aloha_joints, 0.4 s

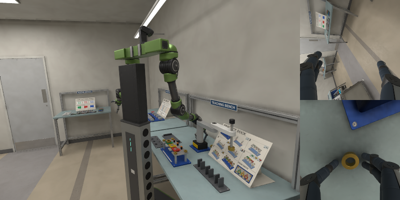R joints -2 10 59 -37 -48 -113, 540 -249 840, -2 3 -100, -70 71 4, 54, tips 0 -36 145, 12 35 147, -12 35 146. L joints 89 -12 135 0 -108 -1, 94 631 1172, 3 82 -58, -2 -58 -82, 126, tips 0 75 145, 12 -74 147, -12 -74 147. Torso joints 839. Base. Camera -887 -970 1522, 69 70 -16, 70 -71 -6
[1.545, -0.207, 2.349, 0.001, -1.885, -0.009, 1.00, 0.000, 0.075, 0.145, 0.012, -0.074, 0.147, -0.012, -0.074, 0.147, -0.036, 0.183, 1.038, -0.646, -0.844, -1.969, 0.42, 0.000, -0.036, 0.145, 0.012, 0.035, 0.147, -0.012, 0.035, 0.146, 0.839, 0.000, 0.000, 0.000]

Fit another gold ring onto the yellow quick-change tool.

[1.545, -0.207, 2.349, 0.001, -1.885, -0.009, 1.00, 0.000, 0.075, 0.145, 0.012, -0.074, 0.147, -0.012, -0.074, 0.147, -0.035, 0.178, 1.046, -0.643, -0.847, -1.973, 0.25, 0.000, -0.024, 0.145, 0.012, 0.023, 0.147, -0.012, 0.023, 0.146, 0.839, 0.000, 0.000, 0.000]
